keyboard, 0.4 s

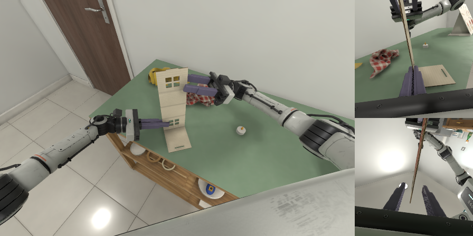R 26 308 390, -91 -34 -23, 24 0 -97, 50. L -49 514 371, 94 26 23, 24 0 -97, 2. Base. Head -14 52. Camera 1348, 0 79 61, 100 0 0

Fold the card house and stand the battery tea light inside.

R> a5 r2 s2 x40 L> x2
